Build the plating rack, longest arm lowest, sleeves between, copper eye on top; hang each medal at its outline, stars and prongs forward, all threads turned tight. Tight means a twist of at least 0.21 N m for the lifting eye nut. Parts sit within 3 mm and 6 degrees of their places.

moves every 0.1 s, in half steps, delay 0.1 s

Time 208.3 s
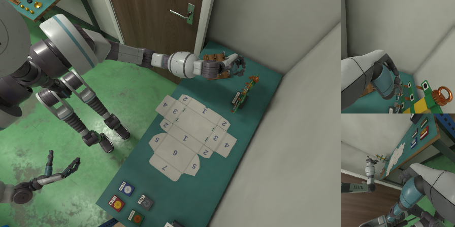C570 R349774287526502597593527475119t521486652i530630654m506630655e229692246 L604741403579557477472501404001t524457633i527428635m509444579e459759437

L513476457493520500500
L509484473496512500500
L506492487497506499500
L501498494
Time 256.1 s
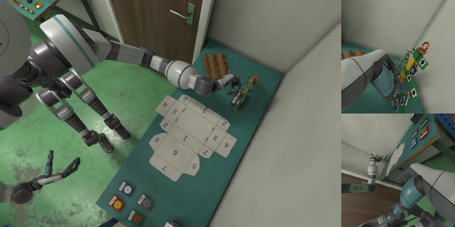C570 R349774287526502597593527475119t521486652i530630654m506630655e229692245 L597756378574558467461498408000t524457633i527428635m509445580e459758437

hold
hold
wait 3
L503500498495500503500
L507500496488498507500
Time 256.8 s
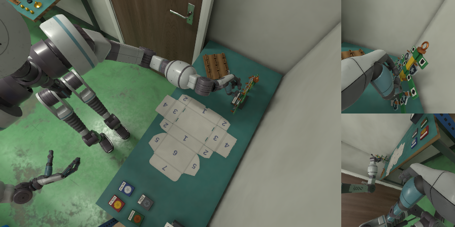C570 R349774287526502597593527475119t521486652i530630654m506630655e229692245 L597756377574558466460498408000t524457633i527428635m509445580e459759437

L512500493484498512500
L515500491482498513500t502495497m500499499
L517500489486500508500
L517502489492500505500
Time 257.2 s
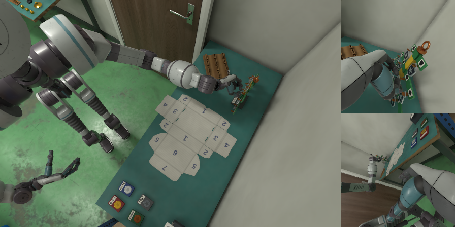C570 R349774287526502597593527475119t521486652i530630654m506630655e229692245 L599756376571559461462485409000t524457633i527428635m509445579e461759433

L514502492495500503500
L510502494t500496498i500504498e510494496
Lt500499499i500501499
Lt500501500i500499500
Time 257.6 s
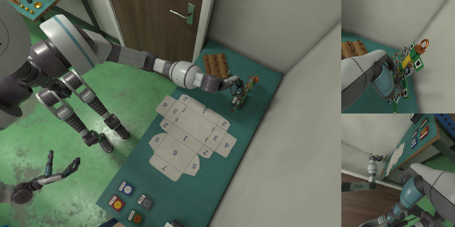C570 R349774287526502597593527475119t521486652i530630654m506630655e229692245 L602757374569559458462480410001t525457633i527428635m509444579e463759431

hold
L500500500t500502500i500498500
Lt500501500i500498500m500501506
Lm500500507
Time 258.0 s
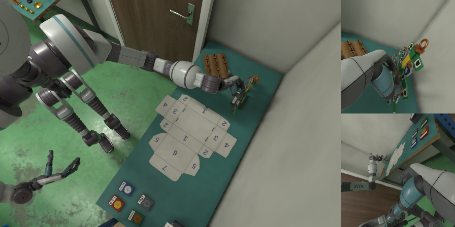C570 R349774287526502597593527475119t521486652i530630654m506630655e229692246 L602757374569559458462480410002t524458633i527427635m509444579e464758431

Lm500500507
Lm500500507
Lm500501506
Lm500501505
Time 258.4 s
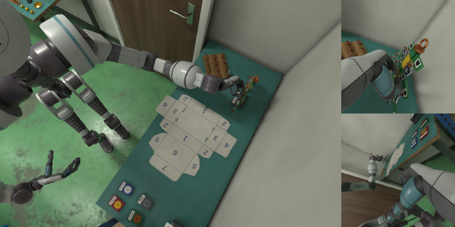C570 R349774287526502597593527475119t521486652i530630654m506630655e229692246 L602757374569559458462480410003t524459633i527426635m509445587e464758431

Lm500501503
hold
hold
L490492506
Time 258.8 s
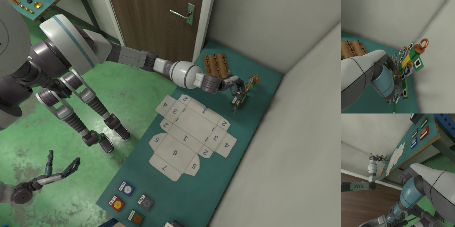C570 R349774287526502597593527475119t521486652i530630654m506630655e229692246 L602757374569559458462480410003t524459633i527425635m509446592e464758431

L477486516t500501500i499498500
L468488532500494500500t500502500i499497500
L464500548503488501500e472508522
L467520568507478500500e469510522
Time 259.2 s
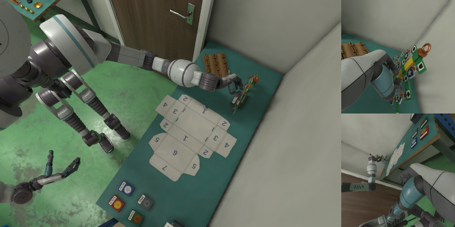C570 R349774287526502597593527475119t521486652i530630654m506630655e229692246 L598755377570559459464480409004t524459633i526424635m509446593e461759433

L469538583510468501500e466514514
L470550592512464500500e464518506
L471550593512462500500e465516505
L470552596513462502500e469516503
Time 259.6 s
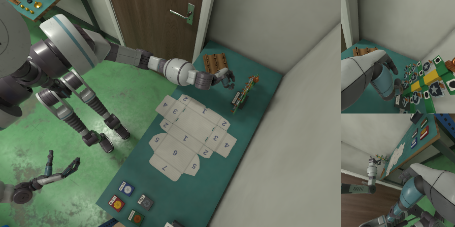C570 R349774287526502597593527475119t521486652i530630654m506630655e229692246 L592761394576561477482486403006t524461633i526423635m509446593e453762437

L470550596513462502500e474514500
L473550590512464500500e477512498
L478544578509468499500e483508496
L484534557507476500500e491506496
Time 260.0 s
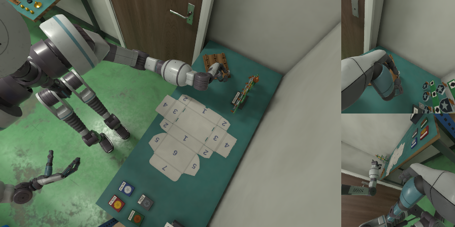C570 R349774287526502597593527475119t521486652i530630654m506630655e229692246 L585772415578562503508494401006t524461633i526423635m509446593e447765437

L490522537506484501500
L494510518
L499502506503496501500
hold
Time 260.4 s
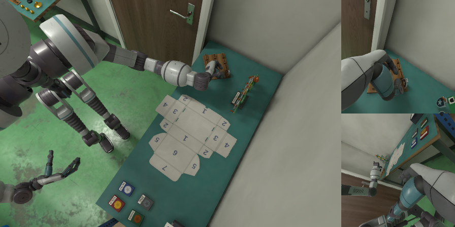C570 R349774287526502597593527475119t521486652i530630654m506630655e229692246 L583777424577562514520497402006t524461633i526423635m509446593e445766437

hold
hold
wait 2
L508506502
L519512505503500501500
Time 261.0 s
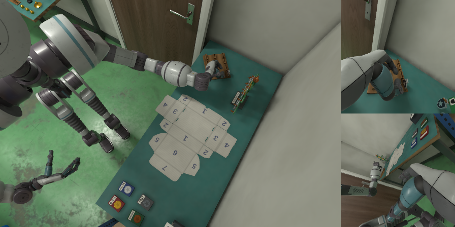C570 R349774287526502597593527475119t521486652i530630654m506630655e229692246 L583777425577562515521498402006t524461633i526423635m509446593e446766437

L532518506507500500500
L541520505510500501500
L538520505
L531516504503500501500e523490495
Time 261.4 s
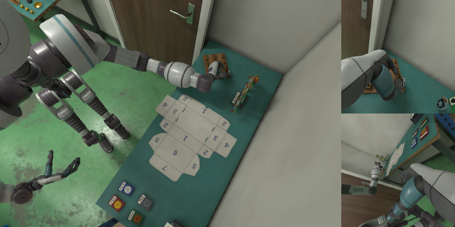C570 R349774287526502597593527475119t521486652i530630654m506630655e229692246 L589780426577561518521503402006t524461633i526423635m509446593e450765435

L523512502
L518506503
hold
L503502501
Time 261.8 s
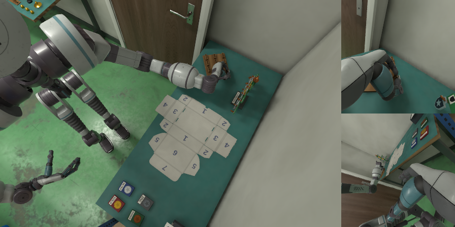C570 R349774287526502597593527475119t521486652i530630654m506630655e229692246 L594783427577561519521504402006t524461633i526423635m509446593e454763433

hold
Lt500496500i501503500
Lt500494500i501505500
hold
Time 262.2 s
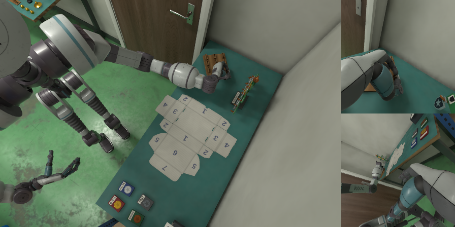C570 R349774287526502597593527475119t521486652i530630654m506630655e229692246 L595783427577561519521504402005t524460633i526423635m509446593e454763433

Li500505500
Lt500502500i500501500
Lt500499498i500503498m500500499
Lt501497497i501504497m500500496
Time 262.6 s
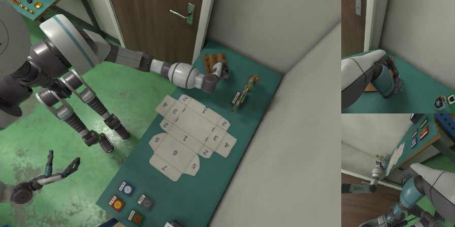C570 R349774287526502597593527475119t521486652i530630654m506630655e229692246 L595783427577561519521504402000t524457634i527427636m509446593e454763433

Lt501494497i501506497
Lt501494498m500500496
Lt500494498m500500496
Lm500500496
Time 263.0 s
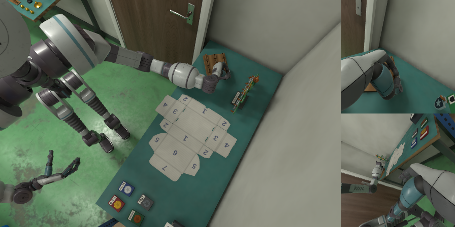C570 R349774287526502597593527475119t521486652i530630654m506630655e229692246 L595783427577561519521504402000t524457633i527428635m509446588e454763433

Lm500500496
hold
L500494500m500500496
L500486500
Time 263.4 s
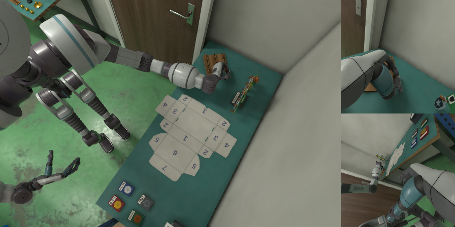C570 R349774287526502597593527475119t521486652i530630654m506630655e229692246 L595783427577561519521504402000t524457633i527428635m509446584e454763433

L501474497
L500462493500502500500m500499498
L497462480500506500500
L494476464500510500500e500498507
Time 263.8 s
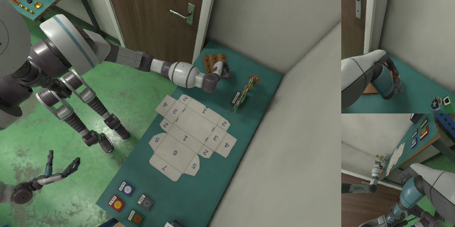C570 R349774287526502597593527475119t521486652i530630654m506630655e229692246 L595778426577561518520504402000t524457633i527428635m509446580e455763433

L491490444499514498500e493502504
L488496427499520498500e487506498
L485500411497524499500e485510495
L483502400496526498500e485512495
